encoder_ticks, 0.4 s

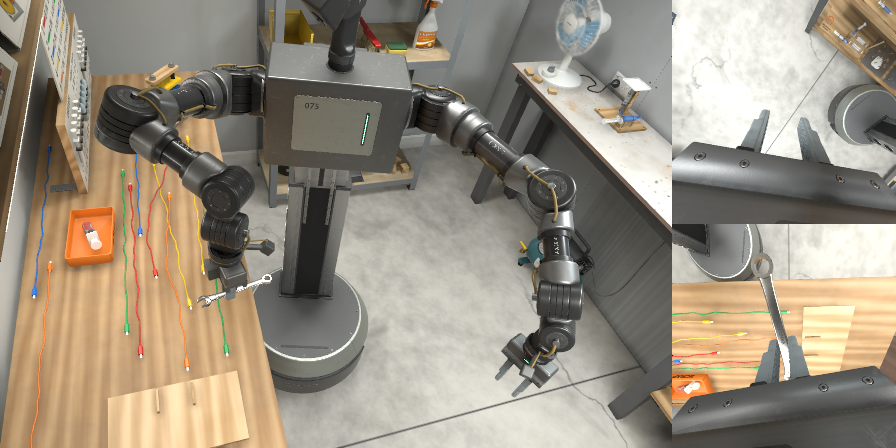R joints 114 28 -115 104 -72 17 46, 527 -224 1112, 0 0 -100, 89 45 0, 13. L joints 94 38 -126 56 -51 27 -117, 653 443 969, 13 -18 -97, -80 -60 0, 40. Torso joints 839. Base. Camera 1181 -111 2050, -68 10 -73, 2 99 12
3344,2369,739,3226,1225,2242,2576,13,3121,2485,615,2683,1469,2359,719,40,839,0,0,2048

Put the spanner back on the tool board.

3339,2368,731,3216,1232,2239,2512,7,3121,2484,615,2682,1469,2360,718,40,839,0,0,2048
